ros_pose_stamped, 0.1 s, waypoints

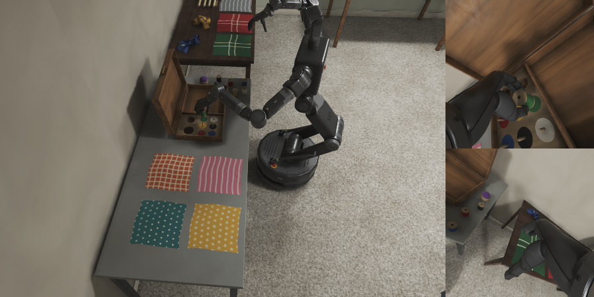R 421 -301 1122, 0 1 -100, 98 17 0, 96, tips 15 -12 123, 21 106 124, 4 106 125, -13 107 122, -28 104 102. L 580 389 898, 0 0 -100, -96 -27 0, 30, tips 16 -22 125, 24 -68 125, 6 -67 125, -10 -43 56, -22 -42 51. Base. Camera -55 1702 2336, 22 -58 -78, -94 -34 -2
right_pose: {position: {x: 0.4211, y: -0.3012, z: 1.1224}, orientation: {x: -0.643, y: -0.766, z: -0.002, w: 0.002}}
right_gripper: {position: 0.0960}
right_thumb: {thumb_x: 0.0149, thumb_y: -0.0120, thumb_z: 0.1231}
right_index: {index_x: 0.0211, index_y: 0.1056, index_z: 0.1242}
right_middle: {middle_x: 0.0039, middle_y: 0.1063, middle_z: 0.1253}
right_ring: {ring_x: -0.0126, ring_y: 0.1067, ring_z: 0.1216}
right_little: {little_x: -0.0282, little_y: 0.1044, little_z: 0.1022}
left_pose: {position: {x: 0.5797, y: 0.3890, z: 0.8982}, orientation: {x: 0.796, y: -0.605, z: 0.002, w: 0.001}}
left_gripper: {position: 0.0299}
left_thumb: {thumb_x: 0.0157, thumb_y: -0.0222, thumb_z: 0.1245}
left_index: {index_x: 0.0243, index_y: -0.0677, index_z: 0.1255}
left_middle: {middle_x: 0.0061, middle_y: -0.0665, middle_z: 0.1249}
left_ring: {ring_x: -0.0105, ring_y: -0.0430, ring_z: 0.0556}
left_little: {little_x: -0.0220, little_y: -0.0418, little_z: 0.0511}
base: {forward: 0.0000, left: 0.0000, turn_left: 0.000}

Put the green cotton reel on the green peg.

right_pose: {position: {x: 0.4205, y: -0.3005, z: 1.1228}, orientation: {x: -0.646, y: -0.764, z: 0.000, w: -0.001}}
left_pose: {position: {x: 0.5791, y: 0.3884, z: 0.8882}, orientation: {x: 0.793, y: -0.610, z: 0.001, w: 0.001}}
left_gripper: {position: 0.0157}
left_thumb: {thumb_x: 0.0170, thumb_y: -0.0384, thumb_z: 0.1212}
left_index: {index_x: 0.0231, index_y: -0.0595, index_z: 0.1235}
left_middle: {middle_x: 0.0059, middle_y: -0.0595, middle_z: 0.1231}
left_ring: {ring_x: -0.0102, ring_y: -0.0425, ring_z: 0.0557}
left_little: {little_x: -0.0216, little_y: -0.0417, little_z: 0.0511}
